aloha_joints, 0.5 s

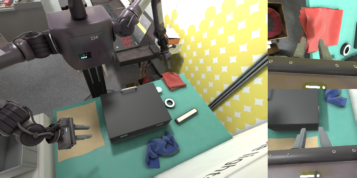R joints 108 62 -108 103 -48 36 60, 506 -142 251, 5 70 -71, 100 -8 0, 30. L joints 34 131 -112 118 20 9 158, 184 577 78, 57 10 -81, 81 -21 55, 30. Torso joints 711. Base. Camera 743 -66 848, -50 30 -82, 44 90 6
[0.593, 2.286, -1.963, 2.056, 0.344, 0.162, 2.754, 0.27, 1.890, 1.078, -1.886, 1.806, -0.845, 0.630, 1.048, 0.28, 0.711, 0.000, 0.000, 0.000]

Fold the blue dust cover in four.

[0.363, 2.463, -1.584, 2.154, 0.044, 0.277, 2.691, 0.27, 1.890, 1.079, -1.886, 1.807, -0.845, 0.630, 1.048, 0.28, 0.711, 0.000, 0.000, 0.000]
